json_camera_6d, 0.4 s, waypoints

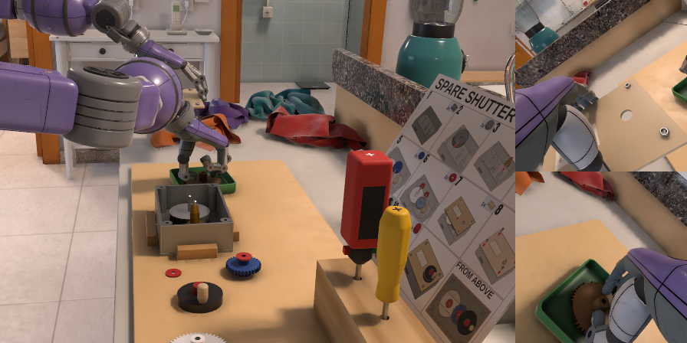R -104 17 1206, -3 94 33, 85 -15 50, 15, tips 18 26 106, 17 68 108, 7 44 74, -10 40 66. L -183 -153 1353, 8 95 31, -98 13 -15, 96, tips 15 16 120, 21 -112 120, 5 -112 121, -12 -112 119. Base. Camera 445, 3 -94 -33
{"right": {"position": [-0.104, 0.017, 1.206], "rotation": [-0.519, -0.299, 0.801, 0.854, -0.148, 0.498], "gripper": 0.015, "thumb": [0.018, 0.026, 0.106], "index": [0.017, 0.068, 0.108], "middle": [0.007, 0.044, 0.074], "ring": [-0.010, 0.040, 0.066]}, "left": {"position": [-0.183, -0.153, 1.353], "rotation": [0.186, 0.295, -0.937, -0.979, 0.135, -0.152], "gripper": 0.096, "thumb": [0.015, 0.016, 0.120], "index": [0.021, -0.112, 0.120], "middle": [0.005, -0.112, 0.121], "ring": [-0.012, -0.112, 0.119]}, "base": [0.000, 0.000, 0.000]}

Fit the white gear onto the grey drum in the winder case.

{"right": {"position": [-0.102, -0.022, 1.191], "rotation": [-0.519, -0.299, 0.801, 0.855, -0.148, 0.498], "gripper": 0.015, "thumb": [0.018, 0.026, 0.106], "index": [0.017, 0.067, 0.108], "middle": [0.007, 0.044, 0.074], "ring": [-0.010, 0.041, 0.065]}, "left": {"position": [-0.184, -0.153, 1.353], "rotation": [0.186, 0.296, -0.937, -0.979, 0.135, -0.152], "gripper": 0.096, "thumb": [0.013, 0.007, 0.122], "index": [0.021, -0.101, 0.123], "middle": [0.005, -0.110, 0.122], "ring": [-0.012, -0.105, 0.121]}, "base": [0.000, 0.000, 0.000]}
